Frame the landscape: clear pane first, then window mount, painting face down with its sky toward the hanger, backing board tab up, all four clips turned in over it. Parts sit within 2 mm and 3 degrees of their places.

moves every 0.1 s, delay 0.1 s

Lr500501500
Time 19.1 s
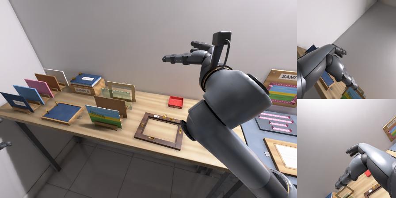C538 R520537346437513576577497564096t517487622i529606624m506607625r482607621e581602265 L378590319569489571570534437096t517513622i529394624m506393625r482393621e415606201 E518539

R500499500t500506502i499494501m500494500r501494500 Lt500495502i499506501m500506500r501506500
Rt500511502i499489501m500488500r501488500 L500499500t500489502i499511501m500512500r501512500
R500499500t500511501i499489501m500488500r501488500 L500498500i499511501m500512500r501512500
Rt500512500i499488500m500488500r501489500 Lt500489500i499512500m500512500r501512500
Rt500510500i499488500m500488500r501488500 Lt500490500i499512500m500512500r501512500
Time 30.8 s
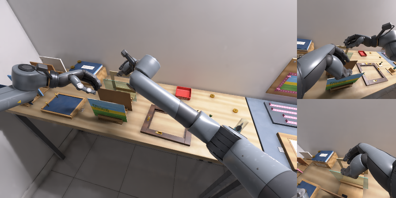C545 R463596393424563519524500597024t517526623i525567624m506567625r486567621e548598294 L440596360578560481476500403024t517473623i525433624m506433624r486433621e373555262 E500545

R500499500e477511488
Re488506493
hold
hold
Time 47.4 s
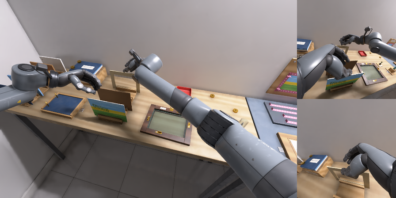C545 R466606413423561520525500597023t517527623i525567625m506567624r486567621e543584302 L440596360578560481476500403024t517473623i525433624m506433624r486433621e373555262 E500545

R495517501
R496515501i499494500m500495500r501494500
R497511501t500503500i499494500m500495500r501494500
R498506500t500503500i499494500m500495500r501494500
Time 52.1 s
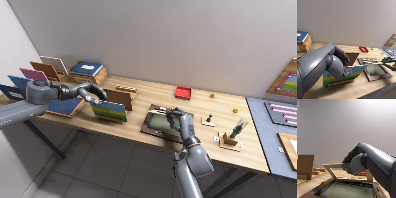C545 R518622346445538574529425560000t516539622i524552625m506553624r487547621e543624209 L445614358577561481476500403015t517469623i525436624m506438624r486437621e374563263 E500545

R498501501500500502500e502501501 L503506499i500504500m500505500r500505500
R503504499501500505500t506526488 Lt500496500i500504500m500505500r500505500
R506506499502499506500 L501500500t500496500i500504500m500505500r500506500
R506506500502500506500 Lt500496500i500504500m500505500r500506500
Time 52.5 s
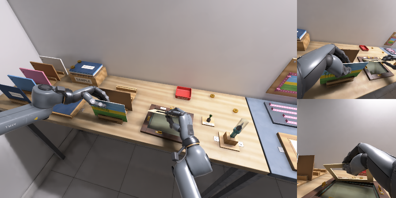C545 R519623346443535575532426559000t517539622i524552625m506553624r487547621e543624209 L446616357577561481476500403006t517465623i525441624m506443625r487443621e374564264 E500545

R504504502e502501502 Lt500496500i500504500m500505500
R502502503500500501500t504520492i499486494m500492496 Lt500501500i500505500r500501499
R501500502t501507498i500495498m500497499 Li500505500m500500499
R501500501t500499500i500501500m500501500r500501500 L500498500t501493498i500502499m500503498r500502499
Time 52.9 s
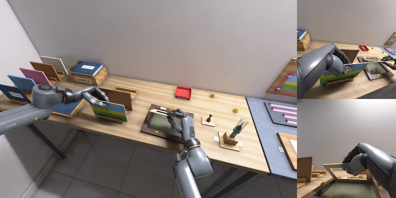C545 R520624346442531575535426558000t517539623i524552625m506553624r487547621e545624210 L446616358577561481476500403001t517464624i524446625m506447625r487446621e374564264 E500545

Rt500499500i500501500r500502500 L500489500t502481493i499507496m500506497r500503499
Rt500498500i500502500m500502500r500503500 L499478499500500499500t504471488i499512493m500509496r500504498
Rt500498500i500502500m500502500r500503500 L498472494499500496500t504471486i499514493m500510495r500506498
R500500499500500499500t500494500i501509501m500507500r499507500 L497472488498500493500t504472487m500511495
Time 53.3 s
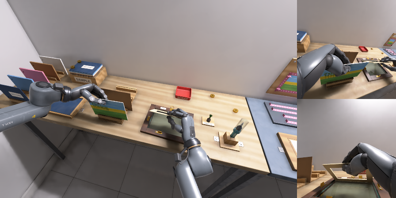C545 R520624346442531575535426558002t517536623i524554625m506556625r487549621e545624210 L446609357578560481476501403000t517461623i524448623m506447625r487446621e373560262 E500545

R498501496498499494500t500491500i501512500m500509500r499515501e513499496 L495476482497500489500r500504498
R496503492496497489500i501509500 L495480479496501484500i499515493m500510495r500504498
R495506490495496485500r499508500 L498484483496501482500r500503499
R496508490494496483500r500504499 L500487489496501482500
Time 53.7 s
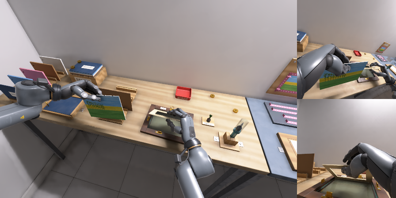C545 R519626344444541572525425562020t517528623i525565625m506564625r486563622e553624208 L444599349587543478475501403000t517460623i524447624m506448625r487449620e371559254 E500545

R496509491494496483500 L502489493496501482500
R495510492494496483500 L504490496496500482500
R496512494494496482500t500500501 L505491497496500482500
R496513495495496483500 L505492498496501482500
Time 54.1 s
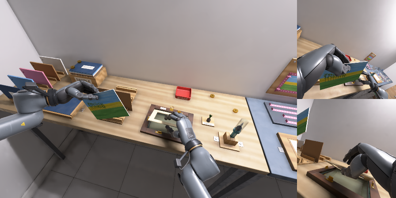C545 R518631340454561564501428569022t516527623i525565625m506565625r486565620e567622209 L446593346596517476475502403000t517460623i524447624m506448625r487449621e371565252 E500545

R497511495496497487500 L506492499496501482500
R497507494497498491500t500498500i500502500m500502500r500502500 L506492499496501482500
R497501492498499495500 L506491499496501482500
R497494492m500502500 L506492499496500482500
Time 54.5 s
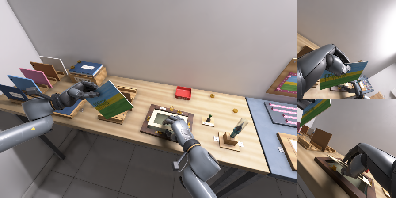C545 R517636337464572559486433573023t516526624i525566625m506566625r486566620e574621210 L448589346596489474474503403000t517460623i524447624m506448625r487449621e373573253 E500545

R497482493t501500500 L507492498496500482500
R498474495t501502500 L507491498496501482500
R499476497 L508491499496501482500e509524498
R500483498t500501500 L508492499496501482500
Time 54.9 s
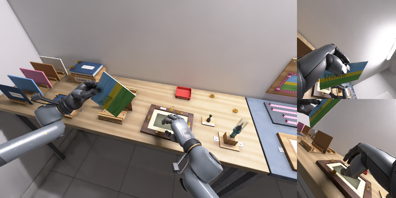C545 R516627335464572559485433573025t517526624i525567625m506567625r486567621e578619211 L451584345589462475474504403000t517460623i524447624m506448625r487449621e376583253 E500545

R500491499 L507491498496500482500
R500497500 L507491498496500482500
L508491498496501482500
L508490498496501482500
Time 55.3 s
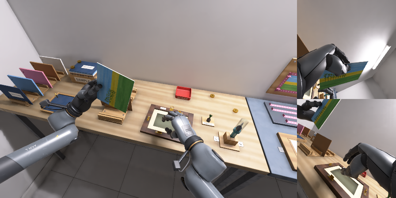C545 R516624334464572559485433573024t517526624i525567625m506567625r486567621e580619212 L454579345575437477475505403000t517460623i524447624m506448625r487449621e381593252 E500545

L508491498495501483500
R500500500 L509491498496501483500
L509490498496500482500
L508490498496500482500
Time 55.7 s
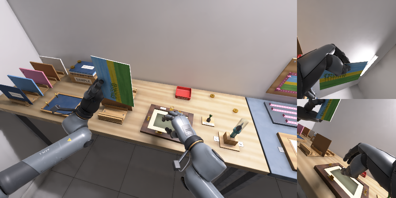C545 R515624334464572559485433573024t517526624i525567625m506567625r486567621e580619212 L457574344555418481475506403000t517460623i524447624m506448625r487450621e388602251 E500545

L508491498496501483500
L508492499496501485500
L506493499497500488500
L503495499498500492500
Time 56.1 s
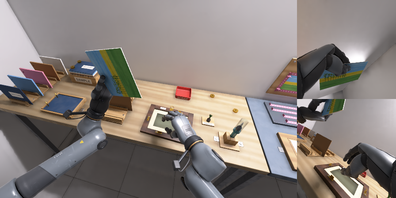C545 R515624334464572559485433573024t517526624i525567625m506567625r486567621e579619212 L459570343533407486476506403000t517460623i524447624m506448625r487450621e395609250 E500545

L501498499499500496500m500510494r500504498
hold
hold
hold
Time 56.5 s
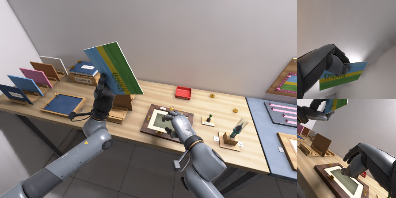C545 R515624334464572559485433573024t517526624i525567625m506567625r486567621e580619212 L460569343528405487477506403000t517460623i524447624m506449624r487450620e397611250 E500545

hold
hold
R500492498499498505500t500499500i500502500m500502500r500501500
R500484497498497511500
R501479496497497515500
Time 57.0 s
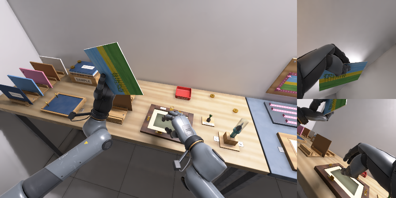C545 R515621334459571557488433573025t517526624i525568625m506568625r486568621e582618212 L460569343528405487477506403000t517460623i524447624m506449624r487450620e397611250 E500545

R501477495497497517500t500499500
R501476495497497517500
R500476496497497517500
R500476496498497518500
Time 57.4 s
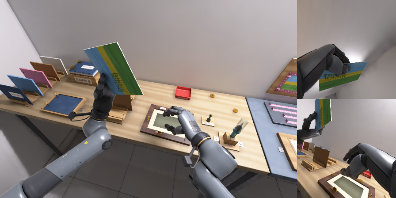C545 R515611332440561552501435576027t517525624i525569625m506569625r485568621e586616212 L460569343528405487477506403000t517460623i524447624m506449624r487450620e396611250 E500545

R501476495498497518500
R500477495497497518500
R500476495497497518500
R500477495497497517500
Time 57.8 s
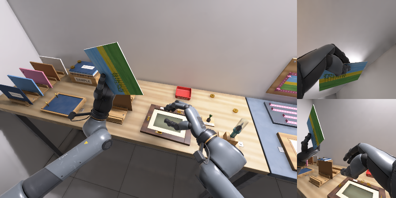C545 R514600329423543546514441579027t517525624i525569625m506569625r485568621e587615211 L460569343528405487477506403000t517460623i524447624m506449624r487450620e396611250 E500545

R500477495498497517500
R499477496498497518500
R498477496497496518500
R497478496497496517500
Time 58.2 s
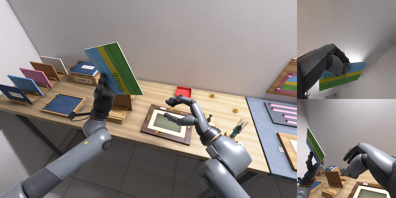C545 R514589327411522541525450583027t517525624i525569625m506569625r485568621e586615210 L460569343528405487477506403000t517460623i524447624m506449624r487450620e396611250 E500545

R496478497497497517500
R495478498497497518500
R493479498498497518500
R490480499498497518500
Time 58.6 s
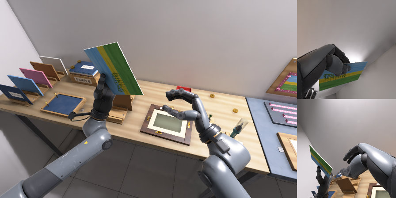C545 R512578326406499535533461586027t517525624i525569625m506569625r485568621e580618211 L460569343528405487477506403000t517460623i524447624m506449624r487450620e396611250 E500545

R488481501497497518500
R485482502497497517500
R483483503497497517500
R480484505497497517500
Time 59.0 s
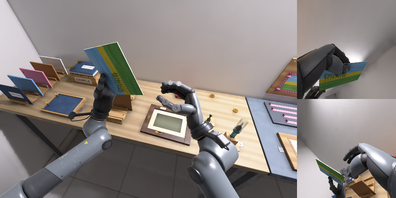C545 R506569326408476531537474589027t517525624i525569625m506569625r485568621e566624213 L460569343528405487477506403000t517460623i524447624m506449624r487450620e396611250 E500545

R478486505498497517500
R480487505498497516500
R483488504498497513500
R487491503498498510500
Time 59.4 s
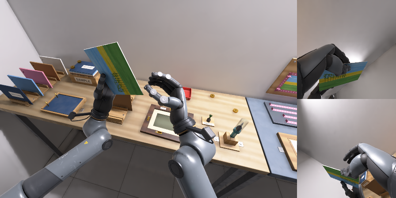C545 R497562328416454528538487592027t517525624i525569625m506569625r485568621e549626215 L460569343528405487477506403000t517460623i524447624m506449624r487450620e397611250 E500545

R491494502499499507500
hold
hold
hold
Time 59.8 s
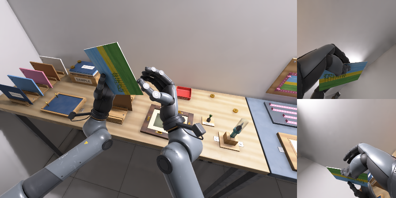C545 R494560329419448528537491592027t517525624i525569625m506569625r485568621e544625215 L460569343528405487477506403000t517460623i524447624m506449624r487450620e397611250 E500545

hold
hold
hold
hold
R499500501 L508499497
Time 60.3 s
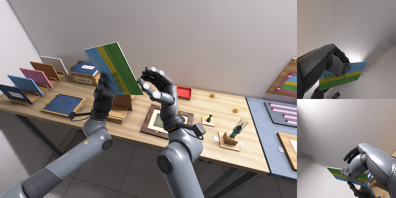C545 R494560329419448528537491592027t517525624i525569625m506569625r485568621e544625215 L460569343528405487477506403000t517460623i524447624m506449624r487450620e397611250 E500545

R497500501t500503500i500495500m500497500r500498500 L515499494499499500500i499514493m500511493r500502499
R497500501t500506500i499493500m500495500r500496500 L517500494
R498500500i499493500m500495500e501500503 L515500494
R498500500t500505500i499492499m500494500r500496500 L513500495
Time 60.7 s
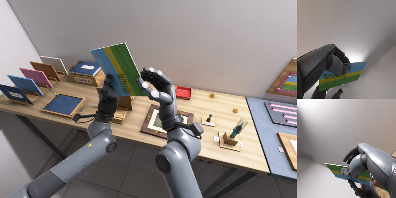C545 R493560329419448528537491592018t517530624i525563625m506565625r486565621e544625216 L466569341528405488477506403000t517460623i524446624m506449624r487450620e400613249 E500545

R498500501t500505500i499493499m500494500r500496500 L509500496
Rt500505500i499493500m500494500r500496500 L505500498
Rt500505500i500495500m500494500r500496500
Rt500505500i499495500m500494500r500496500
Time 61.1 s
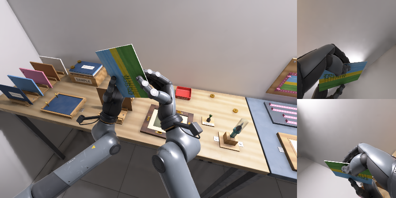C545 R492560329419448528537491592005t517535624i524555625m506558625r486561621e544625216 L469569340528405488477506403000t517460623i524446624m506449624r487450620e401614249 E500545

Rt500505500m500494500r500496500
Rt500505500m500495500r500496500 Lt503480491i499511495m500508495
Rt500506498i500495498m500498499r501493500 L499500500t501493498i500504499m500503499r500501500
Rt502517493i499489495m500496497r501490500 Lt500501500i500499500m500499500r500499500
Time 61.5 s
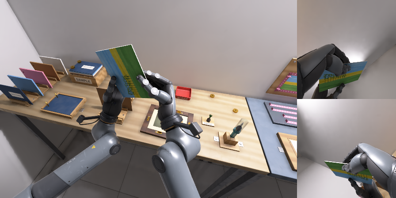C545 R492560329419448528537491592000t517538624i524553625m506553626r487556621e544625216 L469569340528405488477506403000t517460623i524446624m506448624r487450620e401614249 E500545

Rt504528487i499483492m500493495r501492500 L499500500t500501500i500499500m500499500r500498500
Rt504530485i499483491m500492495r500496498 Lt500502500i500498500m500498500r500497500
Ri498482492m500492496r500495497 Lt500502500i500498500m500498500r500497500
L498501501t500505500i501494500m500493500r499492500
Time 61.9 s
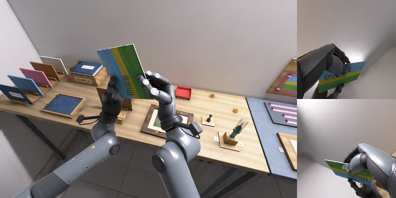C545 R492560329419448528537491592000t516540623i524552624m506552624r487551621e543625216 L469569340528405488477506403002t517463623i524444624m506446624r487448620e401614249 E500545

Rt505529486r500496498 L489504505t500512500i501489500m500488500r499486501
R501500499i498481491 L479508509t500513499i501491500m500488500
R510498496500500499500 L473510510503500503500t500508500r499491501
R519497494500501497500 L471510508507499506500t500502500
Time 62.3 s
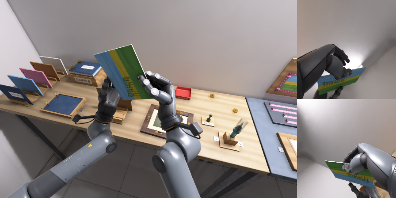C545 R494560329419449528537491592000t517540623i524552625m506552624r487551620e545626216 L461572343530405486477507403025t517475623i525434624m506434624r486434621e397611250 E500545

R521505497501503492500 L476509504511498509500t500498501
R519515502502505487500 L482507501513498511500
R515521505503507485500 L485505499514498512500
R511523507503507484500 L487504498514498512500
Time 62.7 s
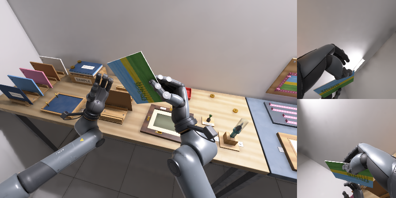C545 R502566329413462533542482589000t517540623i524552625m506552624r487551620e556625214 L452576343545416471478521405024t517474624i525433624m506433624r486433621e391604255 E500545

R509524508503507483500 L487504497514497512500
R509524507503507483500 L487504497514497512500
R510523507502507484500 L488503497514498512500
R510523507502507484500 L488503496514498512500
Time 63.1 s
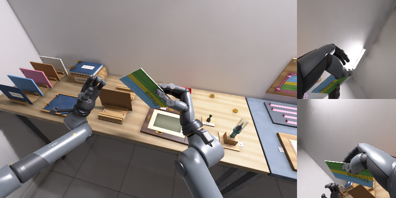C545 R506577333410483541544467583000t517540623i524552625m506552624r487551620e562624213 L447578341561433457476536410024t517474624i525433624m506433624r486433621e389599259 E500545

R509524507502507484500 L488503496514498512500
R509524507503506484500 L488503496514498512500
R509524508503506484500m500494497 L488502496514498512500
R509523508502507484500 L489503497514497512500
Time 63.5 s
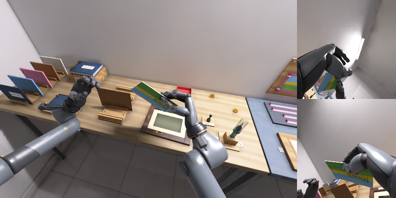C545 R511588337413504550543453577000t517540623i524552625m506552624r487551620e566624213 L442580339573456447471550418024t517474624i525433624m506433624r486433621e386594262 E500545

R509524507502507483500 L488502496515497512500
R509523507503507483500 L488502495515498512500
R508523507503507484500 L489502495514498512500
R508524507502507484500 L489503496514498512500
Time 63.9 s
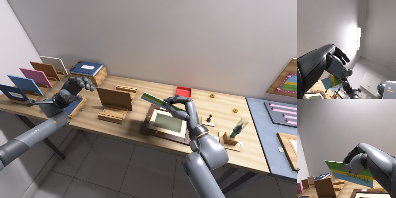C545 R515599340423523559537440571000t517540623i524552625m506552624r487551620e565623211 L437582337580483443463561429024t517474624i525433624m506433624r486433621e383589264 E500545

R509524507502507484500 L488502496514498512500
R508524507502506484500 L489502495514498512500
R507521507502506485500 L489502495514498512500
R506518506502505487500 L489502495514498512500
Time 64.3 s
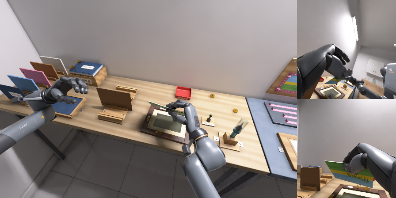C545 R519610344436538567528430566000t517540623i524552625m506552624r487551620e561624211 L432584335583510445453567442024t517474624i525433624m506433624r486433621e380583264 E500545

R505513504502504491500 L490502495514497512500
R503509502501503494500 L490502494514497512500
R501504501 L490502494513498512500
L491502495512498511500
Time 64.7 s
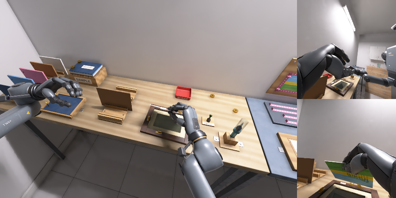C545 R520615345444543571524426563000t517540623i524552625m506552624r487551620e558624210 L428586333581536453443568454024t517474624i525433624m506433624r486433621e377577261 E500545

L494502496510499509500
Rt505529486i498480490 L496502497506499506500
L498500499503499502500
L499500500
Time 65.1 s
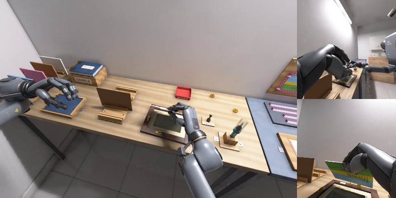C545 R520615345443543571524426563000t517540623i524552625m506552624r487551620e558624210 L425588332578548459437567460024t517474624i525433624m506433624r486433621e375573259 E500545

hold
hold
hold
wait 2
R499504500501498497500
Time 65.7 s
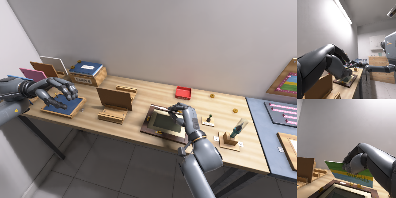C545 R520615345443542571524426563000t517540623i524552625m506552624r487551620e558624210 L425588332578548459438567460024t517474624i525433624m506433624r486433621e375574259 E500545

R498508500502496494500
R498509501502496493500m500495498
R499508501502496494500
R499510501
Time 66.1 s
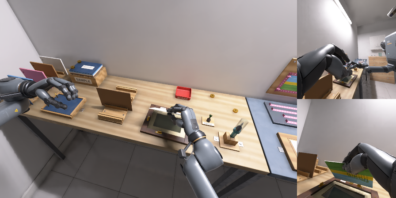C545 R520618345444546569513423562000t517540623i524552625m506552624r487551620e564624213 L425588332578548459438567460024t517474624i525433624m506433624r486433621e375574259 E500545

R499510500501499499500
R499507500
R498504501
R497501502
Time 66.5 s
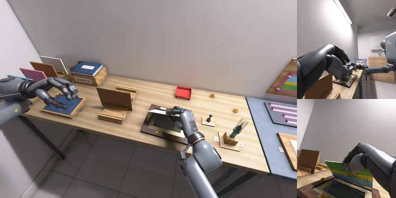C545 R519622346443546569512422562000t517540623i524552625m506552624r487551620e564624213 L425588332578548459438567460024t517474624i525433624m506433624r486433621e375574259 E500545

R497501502
R500502501500500502500
R503505499501500504500
R505507500502500506500 L500500500
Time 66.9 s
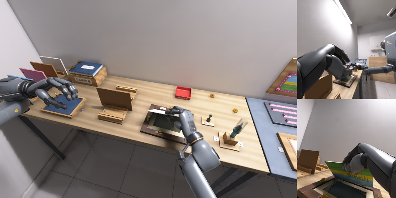C545 R519623346442544569514422561000t517540623i524552625m506552624r487551620e562624213 L425588332578548459438567460024t517474624i525433624m506433624r486433621e375574259 E500545

R505506501502500506500e490501499
R504504502501500504500
R502502503t504522490i499484493m500496498r500498499
R502499502t501508497i500495498m500499499r500499500
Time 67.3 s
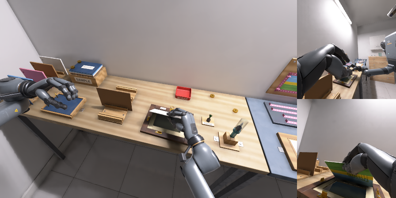C545 R520624346439539570519422560000t517540623i524552625m506552624r487551620e560625213 L425588332578548459438567460024t517474624i525433624m506433624r486433621e375574259 E500545

Rt500499500i500501500m500501500r500501500
Rt500499500i500501500
Rt500499500i500502500m500502500r500502500
Rt500498500i500502500m500503500r500503500
R500500499500500499500t500495500i501509501m500507500r499508500
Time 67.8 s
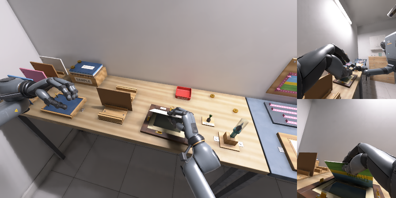C545 R521624347440539570519422560001t517537624i524555625m506554624r487552621e560625213 L425588332578548459438567460024t517474624i525433624m506433624r486433621e375574259 E500545

R498502495498500495500t500490500i501511499m500511500
R495505491496500491500i501509499m500509500r499508500
R494507488495499487500r499507500
R494509487494499485500t500498500i500501500
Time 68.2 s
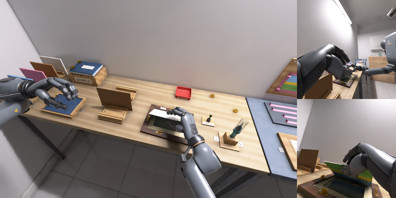C545 R520626344444547568511423563020t517528624i525565624m506564624r486561621e564623211 L425588332578548459438567460024t517474624i525433624m506433624r486433621e375574259 E500545

R494512488493499485500
R494513491493500485500
R495513494494500486500
R497513496496499488500
